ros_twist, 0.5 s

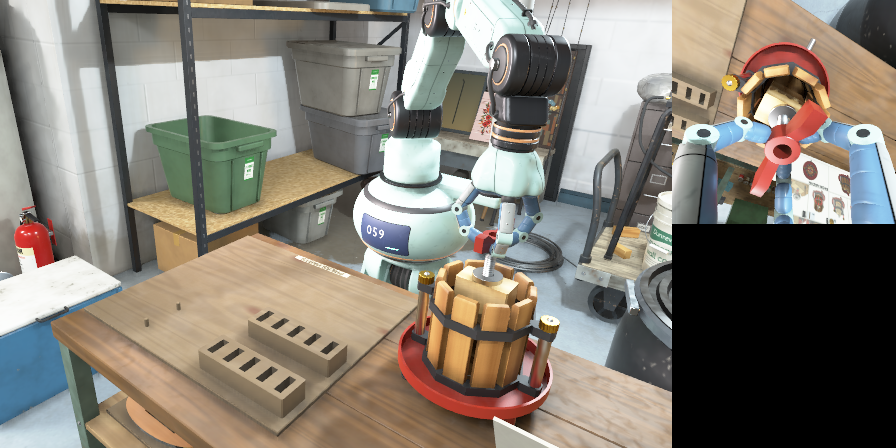R 469 399 246, -1 -1 -100, 5 100 -1, 28, tips 0 -24 132, 19 11 132, -18 10 132. Base. Camera 1121 597 549, -74 -54 -39, -61 80 4

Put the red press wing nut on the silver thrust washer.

twist: {linear: {x: 0.002, y: -0.001, z: -0.057}, angular: {x: -0.02, y: 0.00, z: 0.00}}
gripper: {position: 0.014}
thumb: {thumb_x: 0.000, thumb_y: 0.000, thumb_z: 0.000}
index: {index_x: 0.000, index_y: 0.000, index_z: 0.000}
middle: {middle_x: 0.000, middle_y: 0.000, middle_z: 0.000}
cmd_vel: {linear: {x: 0.000, y: 0.000}, angular: {z: 0.000}}
